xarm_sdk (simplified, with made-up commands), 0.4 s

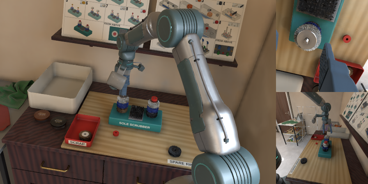R 608 281 197, 0 0 -100, -99 11 0, 68. Camera -409 270 855, 84 -5 -54, 1 -99 11
arm.set_servo_cartesian([608.1, 280.7, 196.9, 179.9, -0.1, -96.3])
arm.set_gripper_position(642)

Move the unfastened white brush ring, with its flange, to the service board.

arm.set_servo_cartesian([607.8, 280.5, 190.3, 180.2, -0.1, -96.4])
